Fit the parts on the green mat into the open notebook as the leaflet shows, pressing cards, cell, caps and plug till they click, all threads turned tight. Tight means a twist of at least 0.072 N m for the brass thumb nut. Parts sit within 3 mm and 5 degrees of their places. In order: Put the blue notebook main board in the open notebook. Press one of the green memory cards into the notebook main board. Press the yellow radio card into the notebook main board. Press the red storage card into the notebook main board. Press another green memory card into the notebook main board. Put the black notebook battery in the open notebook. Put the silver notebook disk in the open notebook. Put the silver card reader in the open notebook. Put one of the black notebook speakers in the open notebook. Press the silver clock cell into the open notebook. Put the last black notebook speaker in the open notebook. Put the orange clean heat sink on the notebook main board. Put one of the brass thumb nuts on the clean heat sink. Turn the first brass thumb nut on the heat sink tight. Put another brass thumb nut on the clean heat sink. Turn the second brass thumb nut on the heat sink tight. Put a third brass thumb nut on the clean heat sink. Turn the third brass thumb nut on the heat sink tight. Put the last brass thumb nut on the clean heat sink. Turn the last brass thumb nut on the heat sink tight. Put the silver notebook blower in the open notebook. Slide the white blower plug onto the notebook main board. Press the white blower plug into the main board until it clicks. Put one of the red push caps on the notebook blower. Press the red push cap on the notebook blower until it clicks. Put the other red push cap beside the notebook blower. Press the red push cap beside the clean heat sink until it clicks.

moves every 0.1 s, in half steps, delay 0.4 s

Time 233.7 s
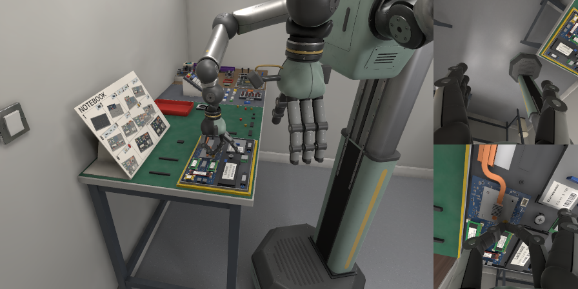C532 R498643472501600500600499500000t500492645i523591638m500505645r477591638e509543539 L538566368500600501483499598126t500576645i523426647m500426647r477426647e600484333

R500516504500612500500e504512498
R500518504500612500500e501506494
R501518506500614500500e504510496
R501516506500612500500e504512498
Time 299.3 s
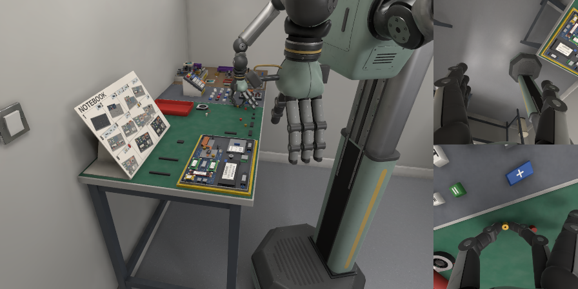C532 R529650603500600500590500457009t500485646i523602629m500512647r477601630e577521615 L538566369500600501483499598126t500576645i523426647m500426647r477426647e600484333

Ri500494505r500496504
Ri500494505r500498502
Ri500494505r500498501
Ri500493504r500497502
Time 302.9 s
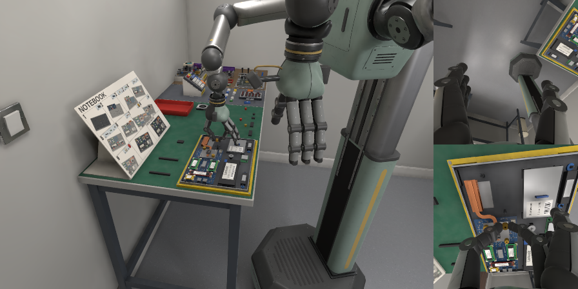C532 R501638485501600500598499482007t500486645i523582643m500511646r477582643e509535550 L538566368500600501483499598126t500576645i523426647m500426647r477426647e600484333

hold
R500498500
hold
hold
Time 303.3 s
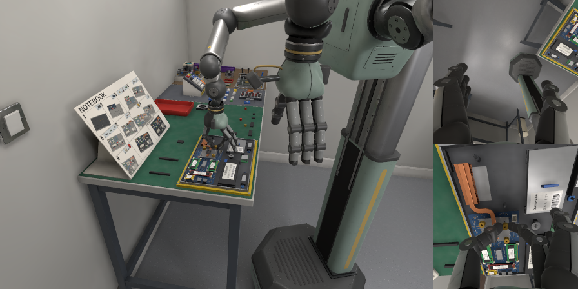C532 R501642483501600500598499482007t500486645i523582643m500511646r477582643e509537548 L538566368500600501483499598126t500576645i523426647m500426647r477426647e600484333

hold
hold
hold
R502500504
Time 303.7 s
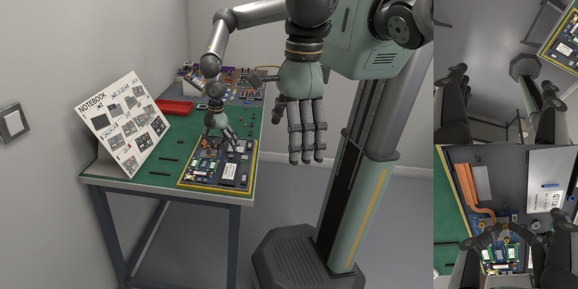C532 R501642483501600500598499482007t500486645i523582643m500511646r477582643e509537548 L538566368500600501483499598126t500576645i523426647m500426647r477426647e600484333

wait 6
R502504504
R500508504
R500510504498498502500
R502508502
R502506502500500500500
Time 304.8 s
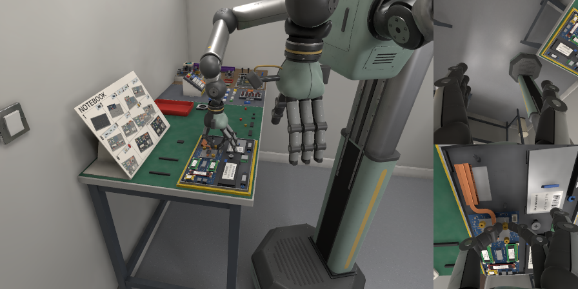C532 R501642483501600500598499482007t500486645i523582643m500511646r477582643e509538549 L538566368500600501483499598126t500576645i523426647m500426647r477426647e600484333

R502504502
hold
hold
hold
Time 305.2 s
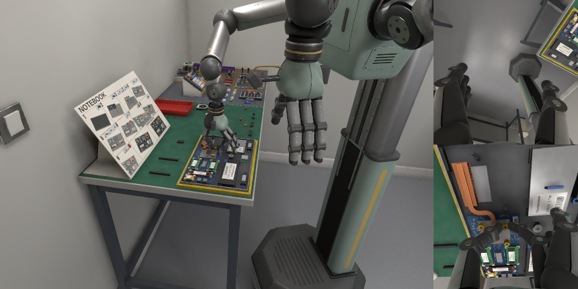C532 R501645484500600499598500482007t500486645i523582643m500511646r477582643e509539549 L538566368500600501483499598126t500576645i523426647m500426647r477426647e600484333

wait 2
Rt500503499m500496499
Rt500501500m500499500
Rt500499500m500501500
hold
Rt500499500m500501500
Rt500499500m500501500
Rt500497500m500502500
hold
Rt500497500
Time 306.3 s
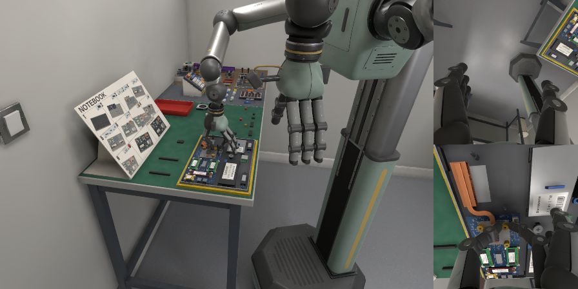C532 R501645483500600500598500482011t500484645i523582643m500513647r477582643e510539549 L538566368500600501483499598126t500576645i523426647m500426647r477426647e600484333

R500500502t500497500
R500496502t500497500
R500486502
R500480502t500499500i500520486m500497500r500521486
R500482504t500503499i500519487m500496498r500519487
R500486504500474500500t500504499i500512492m500495498r500512492
R500494502500430500500t500502500i500507494m500498500r500507494e493478493
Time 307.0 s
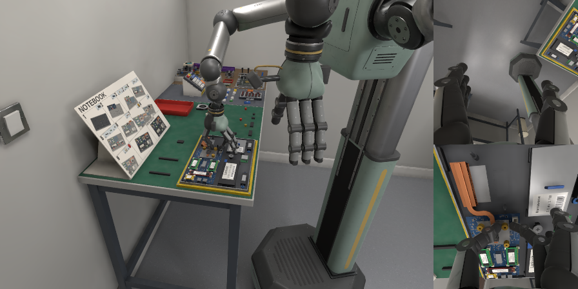C532 R501644483500600500598500482014t500482645i523582643m500514647r477582643e509538549 L538566368500600501483499598126t500576645i523426647m500426647r477426647e600484333

R502498500500400500500t500503501i500504497m500498502
R502498502500390500500t500503501
R502498502500390500500t500504501m500496501e490468485
R500498500498390500500t500505500m500494500
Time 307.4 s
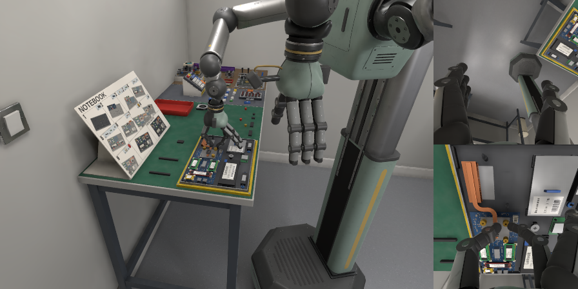C532 R500641484500600500600500506008t500484644i523599632m500510645r477599632e509535549 L538566368500600501483499598126t500576645i523426647m500426647r477426647e600484333

R502498502498392500500t500505500
R502498502500390500500t500506500
R502500502500390500500t500505500
R500498502500390500500t500503499m500495498r500499501
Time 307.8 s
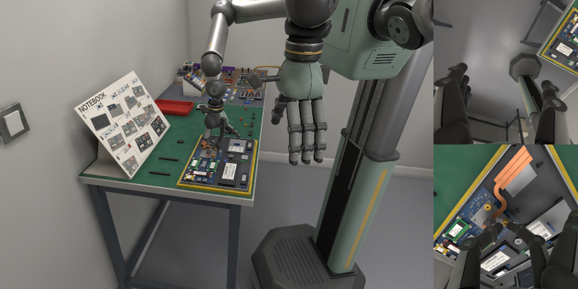C532 R500641484500600500562500578002t500487645i523603629m500507647r477602629e507529546 L538566368500600501483499598126t500576645i523426647m500426647r477426647e600485333

R502498502500390500500t500503498i500497502m500494497r500496504e497484488
R502498500498390500500i500497503m500495497r500495504
R502506502498414500500t500504498i500497503m500494497
R502518502500460500500i500494504r500497502
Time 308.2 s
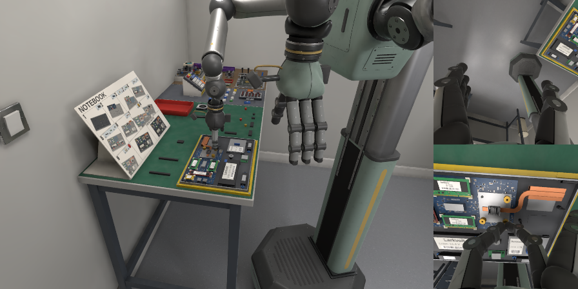C532 R500641484501600500483500599000t500491646i523603629m500506648r477602629e506523542 L538566368500600501483499598126t500576645i523426647m500426647r477426647e600485333

R502520504500516500500i500496503m500492498r500495504
R504518502500570500500m500493499r500495504
R504518502500602498500r500495504
R504518502500610498500
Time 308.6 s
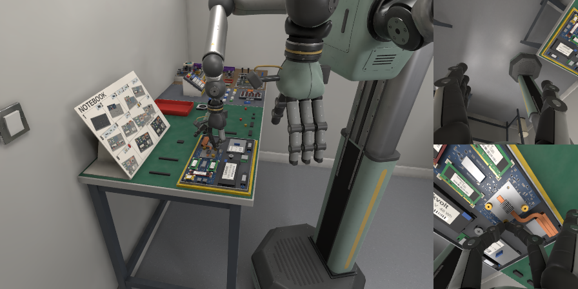C532 R500642484501600500431501572000t500491645i523599633m500504645r477597633e505521540 L538566368500600501483499598126t500576645i523426647m500426647r477426647e600485333

R504518502500612500500i500504497
R504518500498614500500
R502518500498614500500
R502518500500614498500
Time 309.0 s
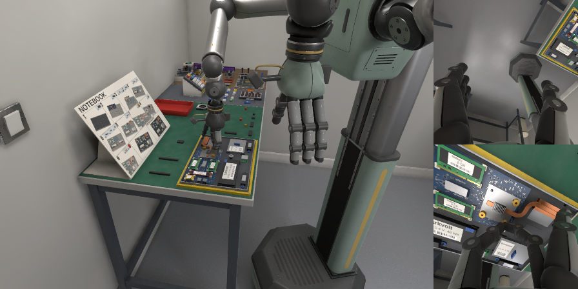C532 R500642484500600500488500599000t500490645i523592638m500503645r477592637e506527544 L538566368500600501483499598126t500576645i523426647m500426647r477426647e600485333

R502518500500612498500
R500518500500614500500e508528503
R500518502500614500500e506520501
R500518502498614500500
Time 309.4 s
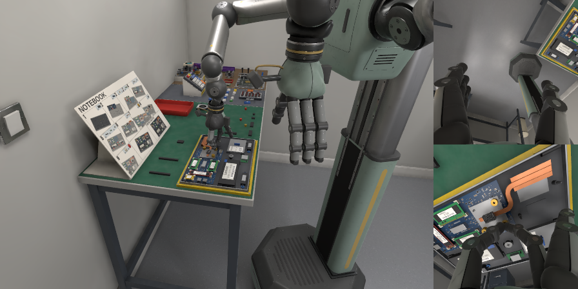C532 R501642484500600500566500576000t500490645i523594636m500503645r477592638e508534547 L538566368500600501483499598126t500576645i523426647m500426647r477426647e600485333

R500518502500612500500
R498518502500614500500
R498518504500614502500
R498518504500612502500
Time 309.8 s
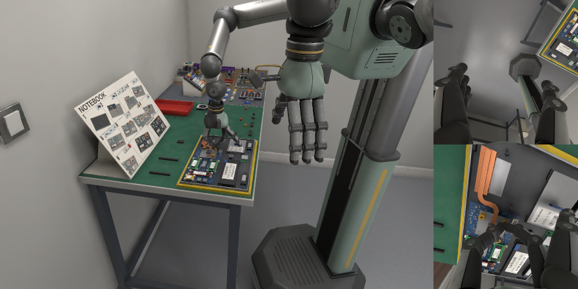C532 R501642484500600500600500502000t500490645i523594636m500503645r477592638e509538549 L538566368500600501483499598126t500576645i523426647m500426647r477426647e600484333

R499518506500612500500e508522501
R499518506500614500500e500500496
R499518508500612500500e500502496
R499518510502612500500e502508498
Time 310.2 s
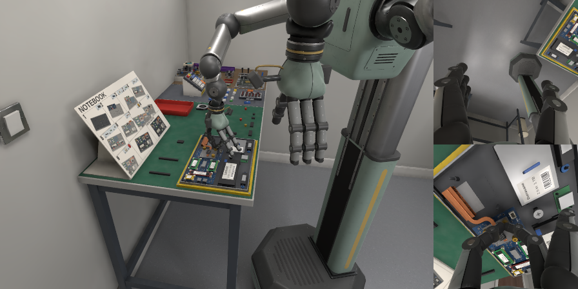C532 R501642483500600500568500427000t500490645i523594636m500502645r477592638e512544550 L538566368500600501483499598126t500576645i523426647m500426647r477426647e600484333

R501518510502612500500e502508498
R501518510500614500500e504512500
R503518510500614500500e502506500
R505518512502614498500e504512500
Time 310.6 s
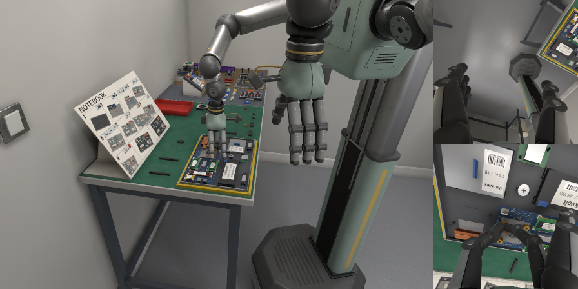C532 R500642483500600500491500400000t500489645i523594636m500502645r477592638e511543550 L538566368500600501483499598126t500576645i523426647m500426647r477426647e600484333

R505518510502586498500
R507518509502542500500
hold
hold
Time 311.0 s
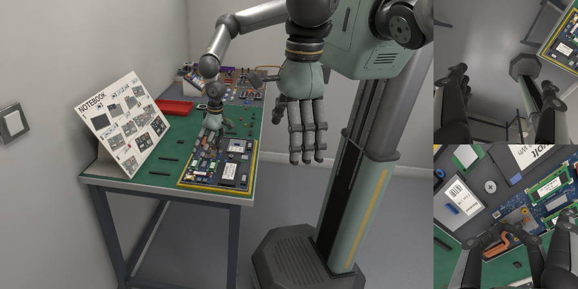C532 R500642483500600499420500441000t500489645i523594636m500502645r477592638e511543550 L538566368500600501483499598126t500576645i523426647m500426647r477426647e600484333

R507504509e496490498
R507494507500494498500t500504498i500504497m500498500r500503498e492476497
R505494506500456498500t500501499i500507494m500503500r500508494e492474497
R502496504500414500500t500499500i500507494m500507500r500509492
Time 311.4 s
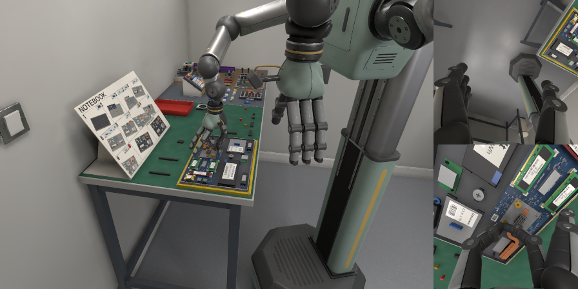C532 R500642483500600500410500456000t500489645i523594636m500502645r477592638e512544550 L538566368500600501483499598126t500576645i523426647m500426647r477426647e600484333

R502496502500394500500t500498500i500504497r500508494
R502498502500392500500t500502500i500504496m500498500r500505495e491474489
R502498502500388500500t500505500
R502498502500390500500t500504498i500501499m500495498r500500501
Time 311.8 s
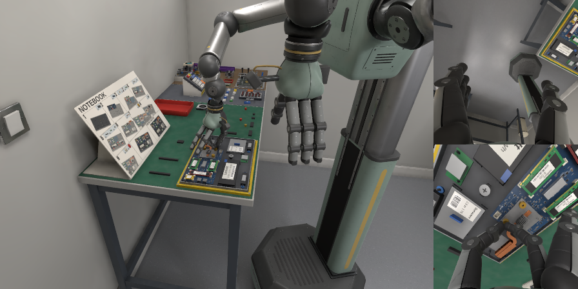C532 R500642484501600500430500428000t500489645i523598633m500506646r477598634e510539550 L537566368500600501483499598126t500576645i523426647m500426647r477426647e600484333

R500500502498392500500t500504499i500496503m500495498r500497503e493476491
R500500502498390500500t500504499i500494505m500495498r500496504
R502498502500392502500t500504499i500494505r500494505e492474483
R502498502500392500500i500494504r500494505
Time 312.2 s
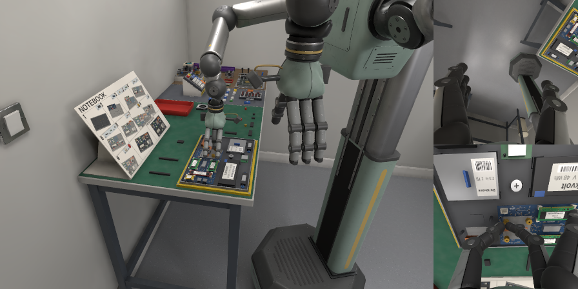C532 R500641484500600500507500400000t500491645i523601630m500506647r477602629e508534548 L538566368500600501483499598126t500576645i523426647m500426647r477426647e600484333

R502498502500390500500i500495504e492468481
R502500502500390500500i500496503r500497502
R502500502500388500500
R500498502498392500500e500492496
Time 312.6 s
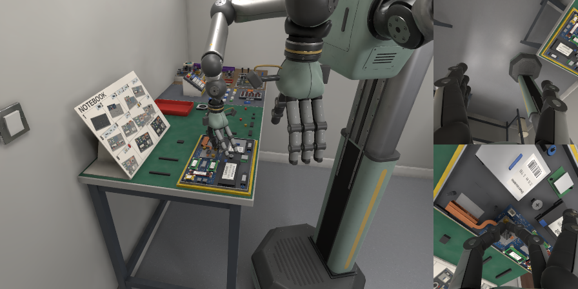C532 R500641484500600500578500438000t500492645i523595635m500506647r477597634e507528545 L538566368500600501483499598126t500576645i523426647m500426647r477426647e600484333

R500498502498392500500r500498501e500498498
R500500504500390500500r500497502e500502500
R502500502500390500500
R502498502500390502500i500499500e500500498
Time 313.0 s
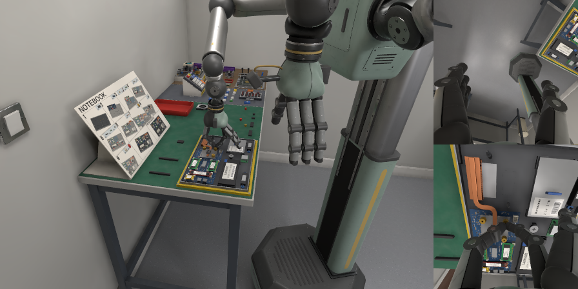C532 R500641483500600499599500517000t500492645i523592638m500506647r477593636e506523542 L538566368500600501483499598126t500576645i523426647m500426647r477426647e600484333

R502498502500390502500e500506500
R502500502500392500500t500503499e500502498
R502500504500390500500e500500496
R500500502500396500500m500496498e500500496
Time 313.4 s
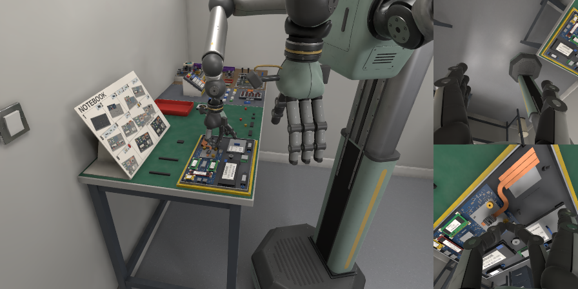C532 R500641484500600500553500585000t500492645i523591638m500506647r477591638e506522542 L538566368500600501483499598126t500576645i523426647m500426647r477426647e600484333

R502512502500438500500
R500522502498486500500
R502518502498544500500t500502498
R502516502500590500500
